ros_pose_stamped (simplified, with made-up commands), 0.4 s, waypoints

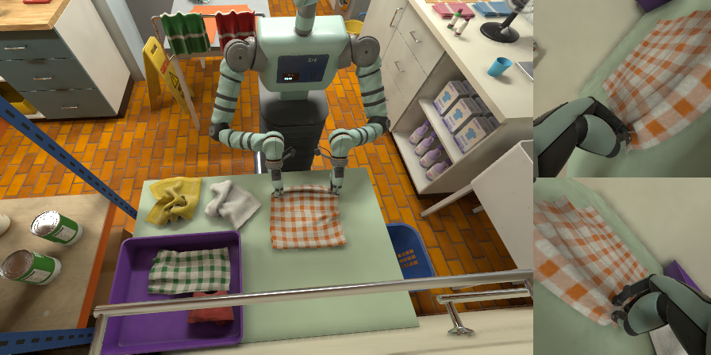R 492 -117 855, 8 0 -100, 100 1 8, 0, tips 13 39 101, 24 44 104, 3 47 104. L 495 101 856, 6 1 -100, -100 0 -6, 0, tips 13 -41 101, 14 -50 105, 4 -43 102. Base. Camera 920 -202 1716, -50 5 -86, 7 100 1
right_pose: {position: {x: 0.4924, y: -0.1173, z: 0.8547}, orientation: {x: 0.704, y: 0.709, z: 0.028, w: 0.029}}
right_gripper: {position: 0.0000}
right_thumb: {thumb_x: 0.0134, thumb_y: 0.0389, thumb_z: 0.1014}
right_index: {index_x: 0.0240, index_y: 0.0436, index_z: 0.1041}
right_middle: {middle_x: 0.0027, middle_y: 0.0465, middle_z: 0.1041}
left_pose: {position: {x: 0.4952, y: 0.1010, z: 0.8556}, orientation: {x: -0.707, y: 0.707, z: -0.019, w: 0.024}}
left_gripper: {position: 0.0000}
left_thumb: {thumb_x: 0.0126, thumb_y: -0.0408, thumb_z: 0.1007}
left_index: {index_x: 0.0140, index_y: -0.0497, index_z: 0.1050}
left_middle: {middle_x: 0.0038, middle_y: -0.0434, middle_z: 0.1025}
base: {forward: 0.0000, left: 0.0000, turn_left: 0.000}

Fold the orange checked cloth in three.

right_pose: {position: {x: 0.5046, y: -0.1184, z: 0.8901}, orientation: {x: 0.704, y: 0.709, z: 0.024, w: 0.026}}
right_thumb: {thumb_x: 0.0160, thumb_y: 0.0567, thumb_z: 0.0920}
right_index: {index_x: 0.0160, index_y: 0.0307, index_z: 0.0980}
right_middle: {middle_x: 0.0036, middle_y: 0.0391, middle_z: 0.1010}
left_pose: {position: {x: 0.5082, y: 0.0998, z: 0.8915}, orientation: {x: -0.707, y: 0.707, z: -0.018, w: 0.021}}
left_thumb: {thumb_x: 0.0162, thumb_y: -0.0564, thumb_z: 0.0925}
left_index: {index_x: 0.0165, index_y: -0.0317, index_z: 0.0972}
left_middle: {middle_x: 0.0041, middle_y: -0.0407, middle_z: 0.1010}
base: {forward: -0.0001, left: 0.0000, turn_left: 0.000}
